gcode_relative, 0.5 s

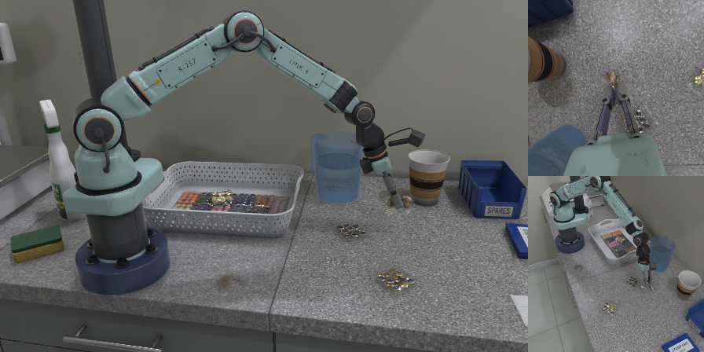R 507 222 73, 41 4 -91, 10 -99 0, 4. Camera 451 -690 521, -22 89 -40, 97 22 -4

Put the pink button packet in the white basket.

G91 G1 X-51.4 Y10.1 Z32.2 A0.0 B0.5 C2.1 S3.5
